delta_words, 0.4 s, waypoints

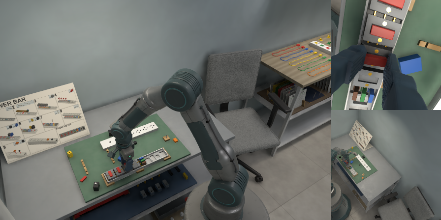R -180 999 806, -6 99 10, -51 -11 85, 30. Base. Camera 1862, 1 64 77, 100 -1 0

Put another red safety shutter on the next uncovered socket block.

R right 2 away 1 tipaway 0 close 10 B500500500
